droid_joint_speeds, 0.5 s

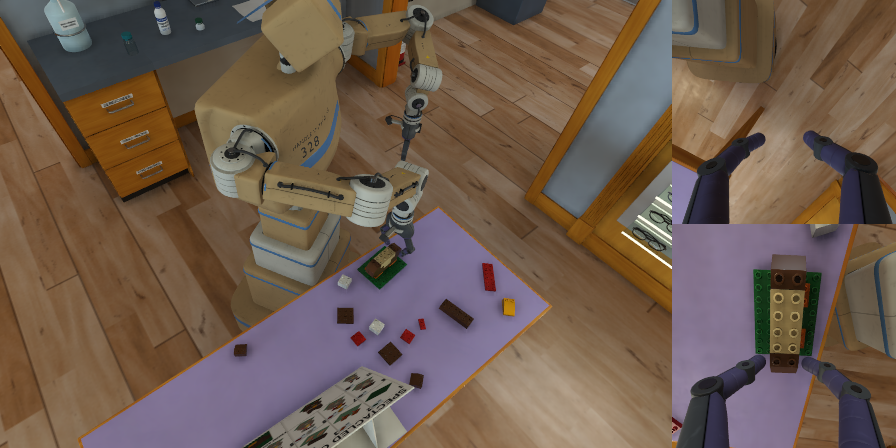R joints 90 -6 -115 77 -66 3 17, 372 -49 790, 0 0 -100, -92 39 0, 41, tips 0 -29 146, 0 28 146. L joints 86 59 -107 125 -73 -15 71, 280 344 807, 0 0 -100, -13 99 0, 43, tips 0 31 146, 0 -29 147. Torso joints 485. Base. Camera 464 -783 1861, -22 56 -80, 92 39 2

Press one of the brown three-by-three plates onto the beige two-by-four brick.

[0.12, 0.03, 0.04, 0.11, -0.04, 0.07, 0.07, 0.66, 0.000, 0.003, 0.000, 0.000, 0.000, 0.000, -0.02, 0.00, -0.01, -0.02, 0.02, -0.01, -0.01, 0.65, 0.000, 0.000, 0.000, 0.000, 0.000, 0.000, 0.006, 0.000, 0.000, 0.000]
